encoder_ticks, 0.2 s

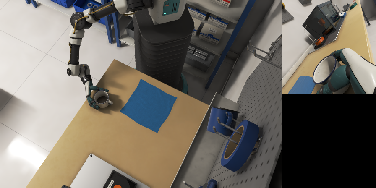R joints -36 60 67 -156 -48 -61, 301 -479 58, 66 72 -20, 73 -68 0, 96, tips 15 -12 123, 21 105 124, 4 105 125, -13 107 122, -28 102 104. Torso joints 448. Camera 962 -423 1543, -39 11 -92, 28 96 0
1635,2730,2809,271,1499,1352,96,15,-12,123,21,105,124,4,105,125,-13,107,122,-28,102,104,448

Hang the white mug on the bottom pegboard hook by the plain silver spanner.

1635,2731,2810,272,1501,1351,77,15,2,125,21,90,126,4,93,126,-13,94,122,-28,90,109,448
